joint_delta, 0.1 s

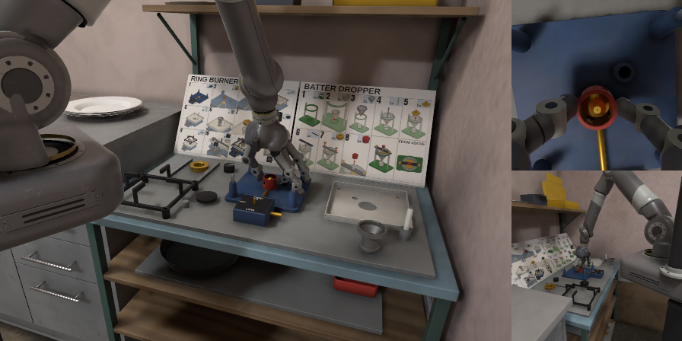R joints -3 38 3 115 6 16 59, 608 67 841, 24 9 -97, 37 -93 1, 35, tips 0 -30 175, 30 95 176, 0 28 177, -30 99 175. Torso joints 770. Base. Camera -9 -561 1231, 61 68 -39, 75 -66 2

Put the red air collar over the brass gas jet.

R501505501500502494501485t500524491i500500500m500463484r500500500 B500500500
